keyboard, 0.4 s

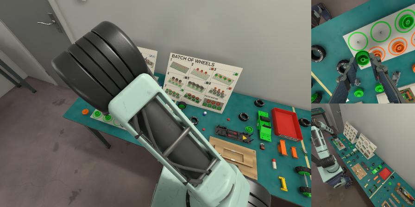R -156 667 386, 6 99 12, -88 0 47, 31. Base. Camera 767, 0 82 57, 100 0 0

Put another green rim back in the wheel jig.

> a68 f30 x8
